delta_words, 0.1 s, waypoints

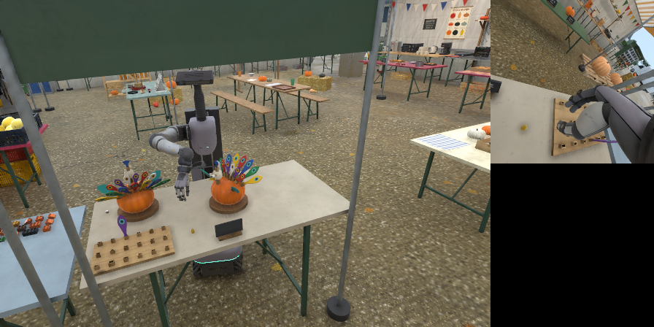R -319 714 1154, 3 100 2, -29 3 -96, 26, tips 12 20 104, 20 59 105, 5 59 105, -9 34 55. Base. Camera 936, -2 43 90, 100 5 0

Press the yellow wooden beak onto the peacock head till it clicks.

R right 9 down 27 near 3 tipaway 0 close 1t500500500i500501500m500500500r500500500 B500499500
